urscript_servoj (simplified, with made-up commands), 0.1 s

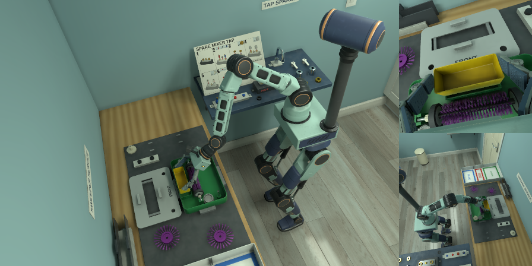R joints 11 48 30 110 45 -33 130, 684 103 108, 73 0 -68, 0 -100 0, 128. Torso joints 381. Base. Camera 726 1076 1490, -11 -66 -74, -95 28 -10
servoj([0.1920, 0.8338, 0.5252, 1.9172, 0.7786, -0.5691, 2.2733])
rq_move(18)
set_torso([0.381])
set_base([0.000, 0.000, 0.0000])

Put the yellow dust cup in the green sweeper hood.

servoj([0.1945, 0.8487, 0.5273, 1.9147, 0.7639, -0.5777, 2.2811])
rq_move(20)
